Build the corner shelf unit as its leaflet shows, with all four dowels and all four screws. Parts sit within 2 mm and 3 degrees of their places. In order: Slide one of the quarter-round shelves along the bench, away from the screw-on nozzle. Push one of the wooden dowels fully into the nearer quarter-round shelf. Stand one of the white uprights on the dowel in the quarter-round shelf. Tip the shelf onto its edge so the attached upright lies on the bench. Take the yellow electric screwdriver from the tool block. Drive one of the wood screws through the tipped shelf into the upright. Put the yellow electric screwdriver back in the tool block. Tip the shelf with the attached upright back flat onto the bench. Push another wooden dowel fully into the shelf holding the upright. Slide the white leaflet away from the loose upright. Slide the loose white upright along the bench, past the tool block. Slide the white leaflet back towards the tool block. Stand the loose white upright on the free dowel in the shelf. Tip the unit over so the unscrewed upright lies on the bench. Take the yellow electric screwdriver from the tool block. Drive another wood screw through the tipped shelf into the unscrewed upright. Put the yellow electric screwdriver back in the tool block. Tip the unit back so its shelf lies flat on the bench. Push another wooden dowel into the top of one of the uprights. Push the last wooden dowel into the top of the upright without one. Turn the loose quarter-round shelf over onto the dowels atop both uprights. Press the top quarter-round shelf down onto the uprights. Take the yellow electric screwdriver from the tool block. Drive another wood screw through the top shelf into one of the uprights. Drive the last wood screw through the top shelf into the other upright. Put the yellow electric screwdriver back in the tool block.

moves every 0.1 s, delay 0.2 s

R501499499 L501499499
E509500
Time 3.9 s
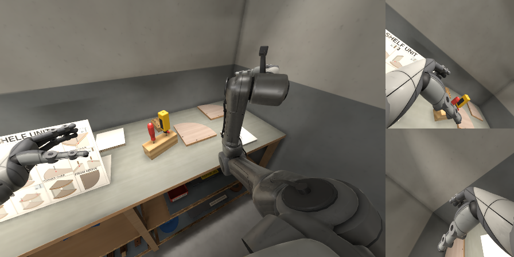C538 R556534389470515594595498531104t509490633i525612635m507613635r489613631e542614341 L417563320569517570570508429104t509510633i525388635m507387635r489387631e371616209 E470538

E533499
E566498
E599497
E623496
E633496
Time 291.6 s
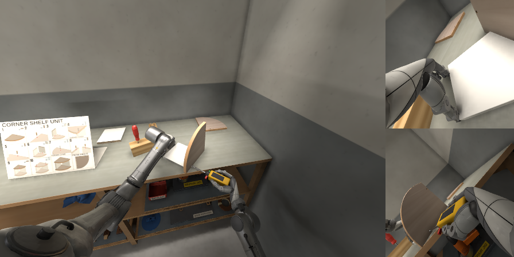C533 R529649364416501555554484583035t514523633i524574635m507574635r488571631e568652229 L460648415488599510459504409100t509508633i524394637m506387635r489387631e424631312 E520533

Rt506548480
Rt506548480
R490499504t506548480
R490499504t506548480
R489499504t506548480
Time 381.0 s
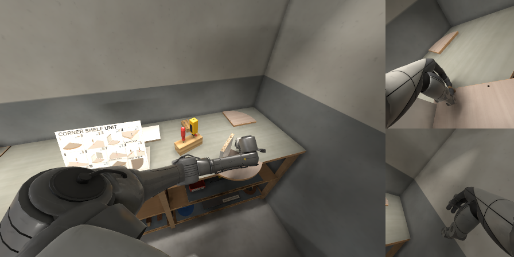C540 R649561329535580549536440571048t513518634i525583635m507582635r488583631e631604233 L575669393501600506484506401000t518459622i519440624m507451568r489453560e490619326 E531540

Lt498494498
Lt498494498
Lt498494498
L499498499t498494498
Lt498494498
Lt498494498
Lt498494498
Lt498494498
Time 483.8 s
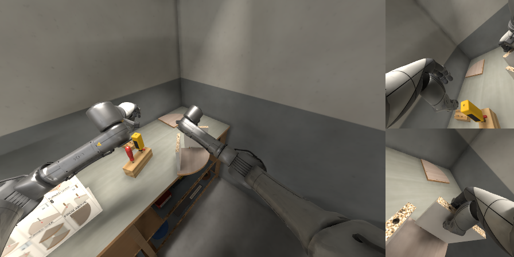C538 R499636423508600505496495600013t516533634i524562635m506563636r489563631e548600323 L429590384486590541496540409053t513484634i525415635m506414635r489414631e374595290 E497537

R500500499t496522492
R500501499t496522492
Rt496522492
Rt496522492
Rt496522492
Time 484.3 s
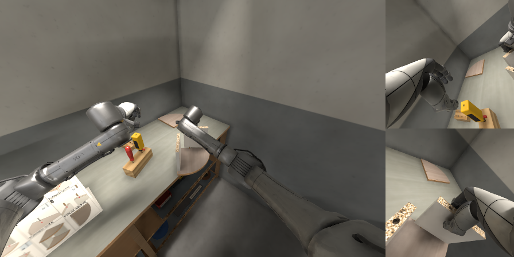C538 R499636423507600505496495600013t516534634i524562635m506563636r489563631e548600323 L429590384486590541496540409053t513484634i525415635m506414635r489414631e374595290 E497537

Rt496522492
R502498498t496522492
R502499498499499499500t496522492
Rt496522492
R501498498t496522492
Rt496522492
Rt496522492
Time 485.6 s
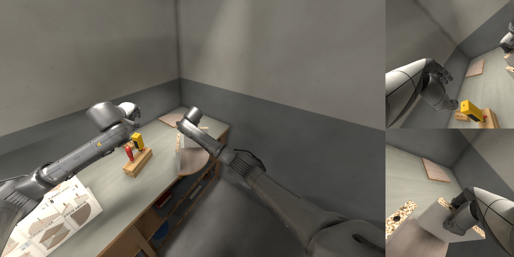C538 R499638423508600504495496600013t516533634i525562635m506563636r489563631e547601323 L429590384486590541496540409053t513484634i525415635m506414635r489414631e374595290 E497537

Rt496522493
R501500498t496522492
Rt496522492
R501502499t496522492
R501502499t496522492
Rt496522492
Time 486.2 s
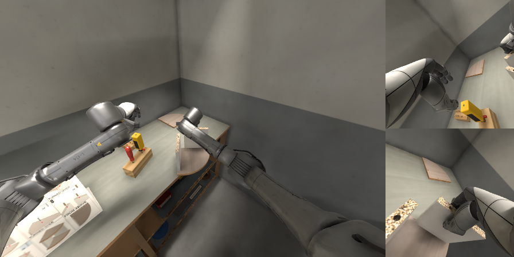C537 R499638423508600504495496600013t516534634i525562635m506563636r489563631e547601323 L429590385486590541496540409053t513484634i525415635m506414635r489414631e374595290 E497537

R501501498t496522492
Rt496522493
Rt496522493
R501502498t498532487i498482493m500489495r500495498
R501505498t502546476i496474487m499485492r500493497
R501508498t502547475
R501509498t502548474i494473486m499484492
R501511498t502547474
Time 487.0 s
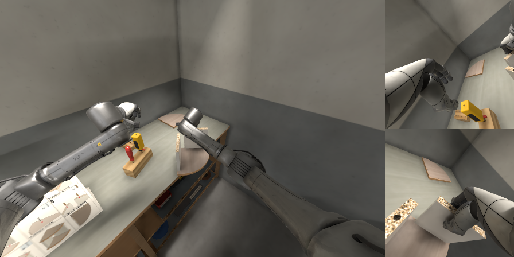C537 R499639423508600505495496600011t516534634i525562635m506562636r489563631e547601323 L429590385486590541496541409053t513484634i525415635m506414635r489414631e374595290 E497537

R501513499t502547474
R501514499t502547474
R501516498t507547474
R501517498t507547474
R501518498t507547474
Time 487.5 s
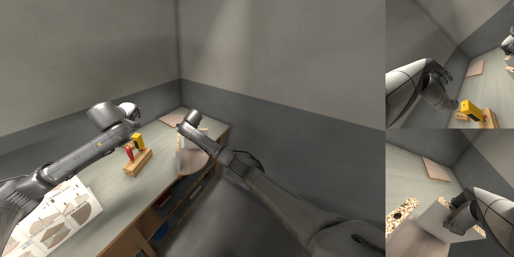C537 R499641424508600505495495600011t516535634i526562635m508562636r489563631e546601324 L429590385486590541496541409053t513484634i525415635m506414635r489414631e374595291 E497537

R501518498t507547474
R501518498t507547474
R501519498t507547474
R501519498t507547474
R501520498t507547474
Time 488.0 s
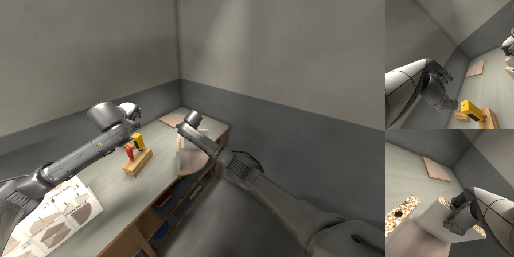C537 R498642425508599506495495600011t516535633i526562635m508562636r489563631e545602324 L429590386486590541496541409053t513484634i525415635m506414635r489414631e374595292 E497537

Rt507547474
R501520498t507547474
Rt507547474
R502521498t507547474
Rt507547474
Rt507547474
Rt507547474r500494498
Rt507547474
Rt507547474
Rt507547474
R502520498t506542479i495476489m498485493r500495498
R502518498t504537483i496479491m498487494r500496499
R502516498t504533486i496482492m498489495
R502514498t503530488i495483493r500497499
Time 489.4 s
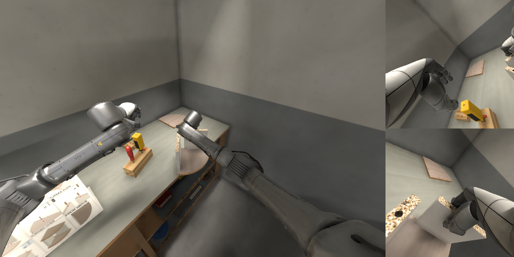C537 R498642425508599506494495600011t516535633i526562635m508562635r489563631e545602325 L429590386486590541496541409053t513484634i525415635m506414635r489414631e374595292 E497537

R501512498t503529489i492486494m498490496
Rt503527490m499490496
Rt503526491m499491496
Rt503525492i498486495m500491497
Rt503525492
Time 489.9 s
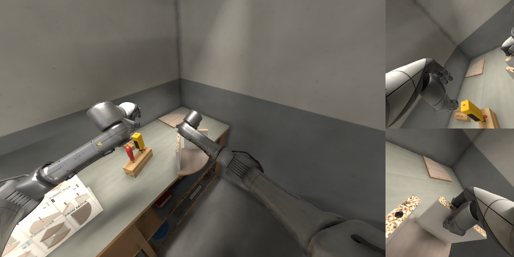C537 R498642425508600505494495600012t516534634i525562635m506562635r489563631e545602324 L429590385486590541496541409053t513484634i525415635m506414635r489414631e374595292 E497537

R501499500500500500500t503525492r500498499
Rt503525492
Rt503525491
Rt503526491
R501497498t503526491
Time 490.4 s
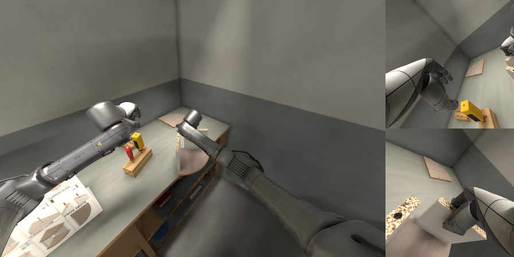C537 R498642424508600505494496600012t516533634i525561635m507561636r489562631e546601323 L429590385486590541496540409053t513484634i525415635m506414635r489414631e374595290 E497537

Rt503526491m499492496
Rt503526491
Rt503526491
Rt503526491r500499500
R501499498t501515496i498493497m500495498
Rt500501500i500499500m500499500r500499500
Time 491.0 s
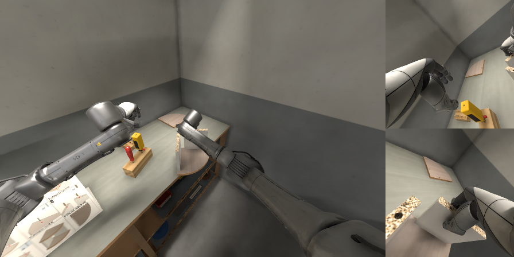C538 R498642423508600505494496600013t516533634i525562636m506562636r489563631e546602322 L429590384486590541496540409053t513484634i525415635m506414635r489414631e374595290 E497537

Rt500499500i500501500m500501500r500500499
Rr500501500
Rt500500499i500501499m500501499r500502500
Rt500499500i500501500r500502500
Rt499496500i500504500m500505500r500505500
Rt499493500i500510500m500510500r500508500
Rt499492500i500512500m500512500r500511500
R502499499i500510500m500510500r500509500
Rt500498500
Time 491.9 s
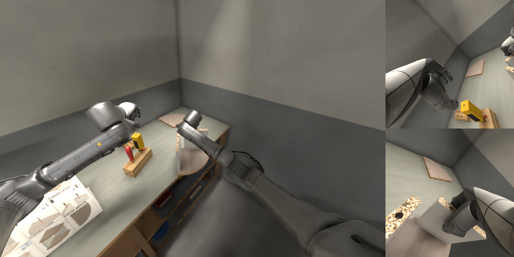C537 R498642423508600505494496600032t514525634i525572636m506573636r489572631e546602322 L429590384486590541496540409053t513484634i525415635m506414635r489414631e374595290 E497537

Rt500501500
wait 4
Ri499500500
hold
R500499498
R500499498500501500500
hold
R501499499
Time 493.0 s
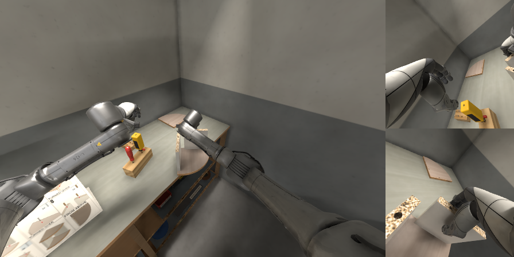C537 R498642423508600505494496600038t514524634i524578636m506578636r489577631e546602322 L429590384486590541496540409053t513484634i525415635m506414635r489414631e374595290 E497537

hold
hold
R502498498
R503495497
R503482497
R503467498
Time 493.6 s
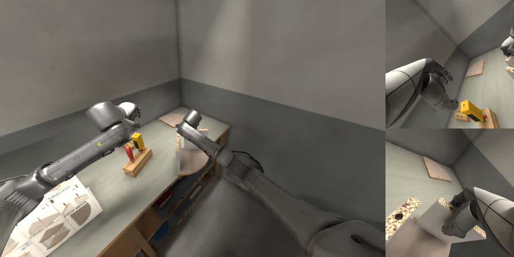C537 R498642423509600505495496600038t514524634i524578636m506578636r489577631e546602322 L429590384486590541496540409053t513484634i525415635m506414635r489414631e374595290 E497537

R504457495501497502500
R507454489503494504500
R513456482506492506500
R517457477508490507500e538513493
R522460473509490507500e540514491
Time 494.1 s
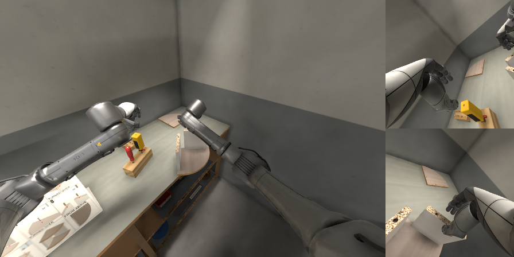C538 R500623421504600509490492599038t514524634i524578636m506578636r489577631e552600324 L429590384486590541496540409053t513484634i525415635m506414635r489414631e375595290 E497537

R524461472510491506500e538513489
R526463471510493504500
R527465471510494503500
R528467469510495502500
R528467468510495501500
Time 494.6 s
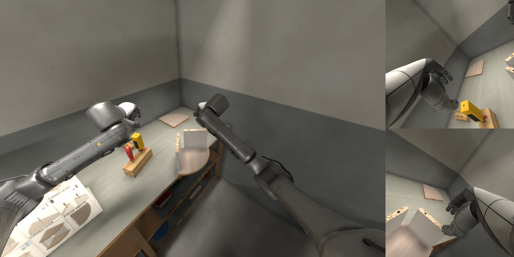C537 R511602408492596527476472593038t514524634i524578636m506578636r489577631e572608318 L429590385486590541496540409053t513484634i525415635m506414635r489414631e374595290 E497537

R527470468509496500500
R525473471508496500500
R520479477507497500500
R514486483505498500500
R508492491
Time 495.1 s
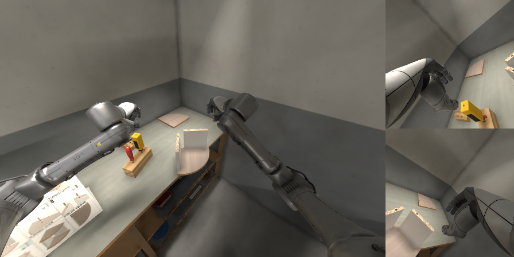C537 R524586393488589543470455584038t514524634i524578636m506578636r489577631e588612311 L429590385486590541496540409053t513484634i525415635m506414635r489414631e374595290 E497537

hold
hold
hold
hold
hold
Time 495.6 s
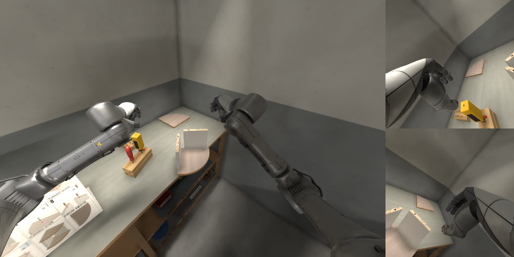C537 R527583390487588546469453582038t514524634i524578636m506578636r489578631e592612309 L429590385486590541496540409053t513484634i525415635m506414635r489414631e374595290 E497537

B502501504
B510505516
B522512534
B532518550
B538522560
B539523562
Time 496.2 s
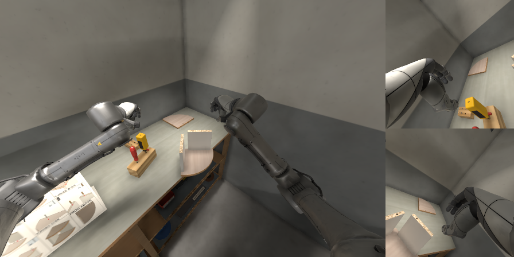C537 R527583391486588546469452582038t514524634i524578636m506578636r489577631e589613311 L428589386485590541496541409053t513484634i525415635m506414635r489414631e372595293 E497537

B536521557
R502496493501500500500 B529516546
B518510530
hold
R506498496
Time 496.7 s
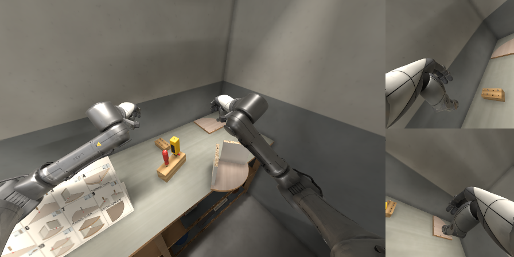C538 R527583389488588545469453583038t514524634i524578636m506578636r489578631e593612307 L429591384486590540496540409053t513484634i525415635m506414635r489414631e375595288 E497537

hold
hold
hold
hold
hold
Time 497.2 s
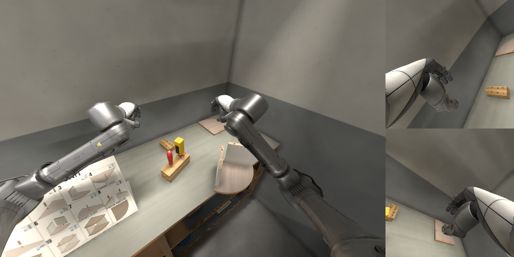C537 R527583390487588546469452582038t514524634i524578636m506578636r489578631e591613310 L429590385485590541496541409053t513484634i525415635m506414635r489414631e373595291 E497537

hold
hold
hold
E496502
E477512
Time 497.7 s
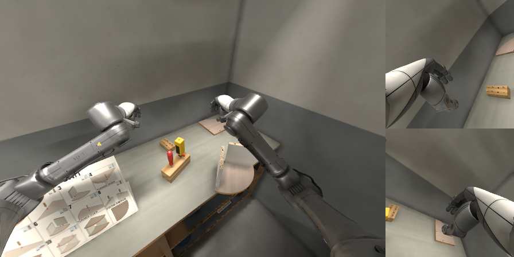C537 R527583390487588546469453582038t514524634i524578636m506578636r489578631e592613309 L429590385486590541496541409053t513484634i525415635m506414635r489414631e374595290 E497537

E447528
E418543
E405550
E415545
E444530
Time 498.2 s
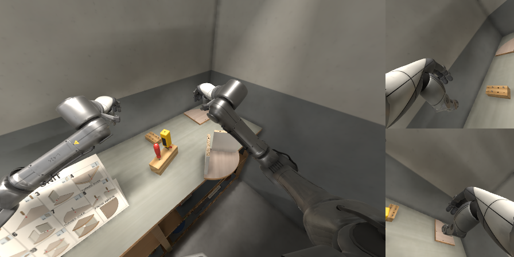C543 R499581393479588543455453576038t514524634i524578636m506578636r489578631e577611324 L403588371479590538512540409053t513484634i525415635m506414635r489414631e366593268 E488542

hold
hold
hold
hold
hold
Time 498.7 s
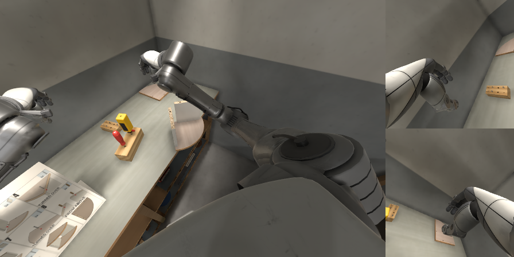C552 R451578388468588535434453559038t514524634i524578636m506578636r489578631e545608345 L366585338469590530538540417053t513484634i525415635m506414635r489414631e360590229 E470551

hold
R508505495502500502500t500499500i500501500r500502501
R516513491505500505500t499496500i500504500m500503500r500504501
R527522486508499509500
R535529481510499512500
R540534478511499514500t500499500
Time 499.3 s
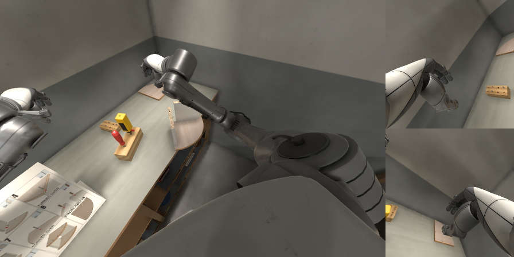C552 R454582385463584539437447556042t514522634i524580636m506580636r489580632e549612341 L366586338469590529538540417053t513484634i525415635m506414635r489414631e361590228 E470551

R541536477512499515500
R540537477512499515500
R540538477512499515500
R541538477513499514500
R541538478513500514500
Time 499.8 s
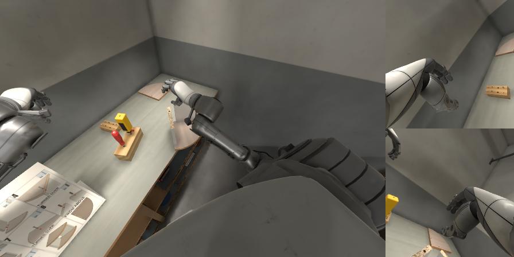C552 R474599375443563553453422541045t514520634i525582636m506581636r489581632e574635306 L365585338469590529538540417053t513484634i525415635m506414635r489414631e360590229 E470551

R540538478512500515500
R540539478512499515500
R540539478512499515500
R539539480512499514500
R536542482511500513500
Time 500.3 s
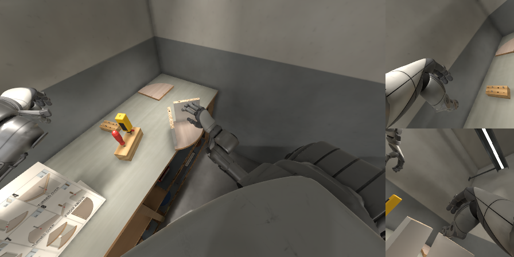C552 R494618364429532563475405521045t514520634i525582636m506581636r489581632e585640262 L365585338469590530538540417053t513484634i525415635m506414635r489414631e360590229 E470551

R532546484510500513500
R525551489509499511500
R516554494506499507500
R506555500503500504500
R499555504502500502500
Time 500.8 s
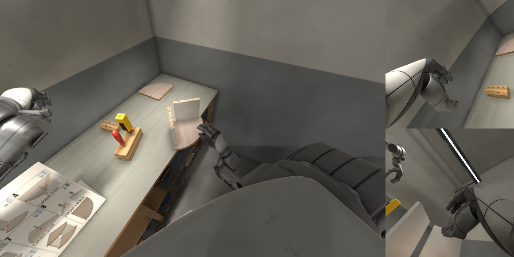C552 R511643356425502566498400501045t514520634i525582636m506581636r489581632e585640252 L365585338469590529538540417053t513484634i525415635m506414635r489414631e360590229 E470551

R495553506
R493549506
R494538505
R496525503
R498512501
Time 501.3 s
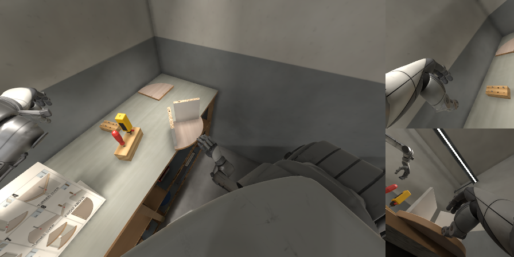C552 R509668358425499566501400499045t514520634i525582636m506581636r489581632e576644263 L365585338469590529538540417053t513484634i525415635m506414635r489414631e360590229 E470551

R500504500
hold
hold
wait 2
R500500500
hold
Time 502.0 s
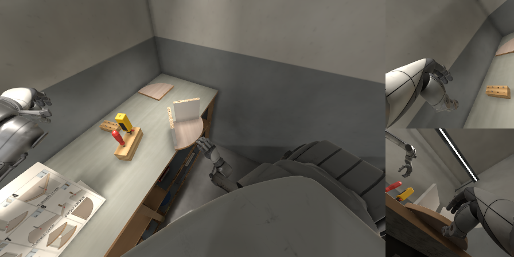C552 R508673359425500566500400500045t514520634i525582636m506581636r489581632e572645268 L365585338469590529538540417053t513484634i525415635m506414635r489414631e360590229 E470551

hold
R500499500
hold
hold
R496499503500500501500
R491498508
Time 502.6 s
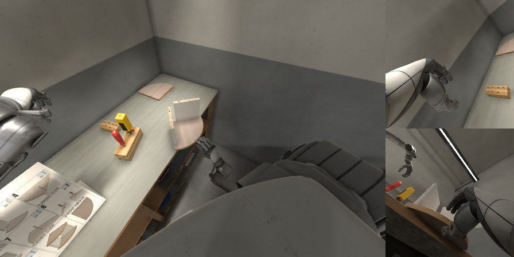C552 R508673359425500566500400500045t514520634i525582636m506581636r489581632e572645268 L365585338469590529538540417053t513484634i525415635m506414635r489414631e360590229 E470551

R485498514
R482499516500499500500
R481499517
R482499516
R485499513
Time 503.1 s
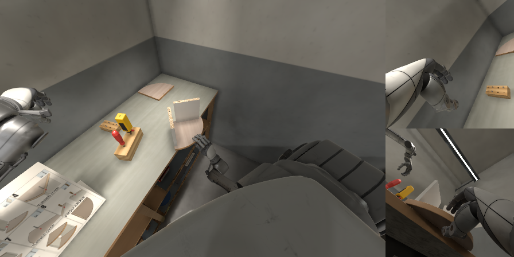C552 R502673364424499565501400500045t514520634i525582636m506581636r489581632e567645274 L365585338469590529538540417053t513484634i525415635m506414635r489414631e360590229 E470551

R489499509
R494499505
hold
hold
hold
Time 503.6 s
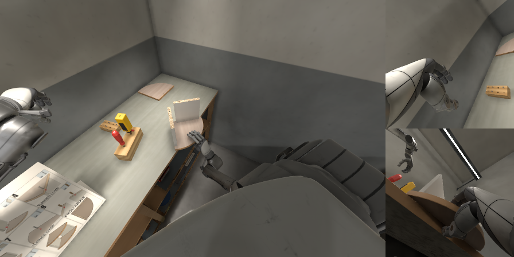C552 R495673371424499565501400500045t514520634i525582636m506581636r489581632e561645280 L365585338469590529538540417053t513484634i525415635m506414635r489414631e360590229 E470551

hold
Rt501503500i500498500m500497500r500497500
Rt501506500i500495500m500494500r500494500
Ri500495500
Rt501505500i500494500m500494500r500494500
Rt501505500i500494500m500494500r500494500
Rt501505500i500494500m500494499r500494500
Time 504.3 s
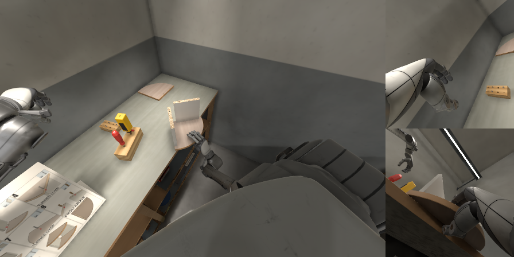C552 R495673371424499565501400500036t514525634i524578636m506576636r489576632e561645280 L365585338469590529538540417053t513484634i525415635m506414635r489414631e360590229 E470551

Rt501505500i500494500m500494499r500494500
Rt501505500i500494500m500494500r500494500
Rt501504500i500494500m500495500r500494500
Rt501505500i500494500m500495500r500494499
Rt501505500i500494500m500500499r499499499
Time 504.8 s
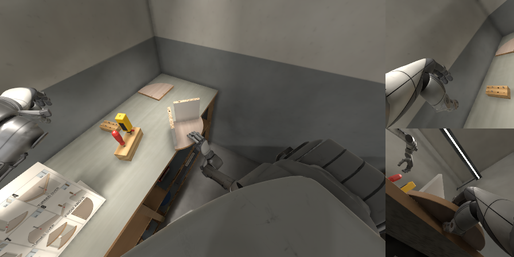C552 R495673371424499565501400500019t516532634i525568636m506567636r489567632e561645280 L365585338469590529538540417053t513484634i525415635m506414635r489414631e360590229 E470551

Rt500502499i500498499m500499499r499498499
Rt502519493i499489495m500493497r500496498
Rt504536483i497478490m500487495r500494498
R501500499t507547473i496471486m499484493r500492497
Rt506546474
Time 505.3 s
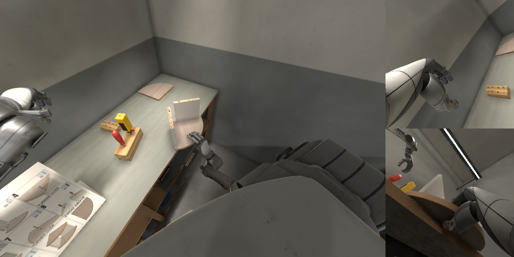C552 R495672371424499565501400500013t516536634i525565635m507565635r489565631e561645280 L365586338469590529538540417053t513484634i525415635m506414635r489414631e360590229 E470551

Rt506546474i495472486m499484493
Rt506545474r501492497
Rt506545474
R501499499498500500500t506545474
R500495500495500499500t506545474
R500489501492500498500t506545474
R501482502489500498500t506546474i495473487
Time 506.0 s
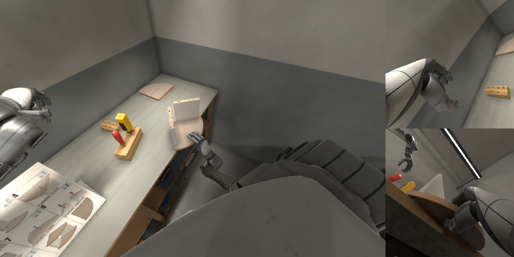C552 R495672371424502565500400503011t516536634i526563635m507564635r489564631e562646278 L365586338469590529538540417053t513484634i525415635m506414635r489414631e360590229 E470551

R500477503487500498500t506547473i495475487m499486493r500494498
R500476503486500497500t506548473
R500477504486500497500t506548473
R500478506486500497500t507548473
R499478507486500497500t507548472
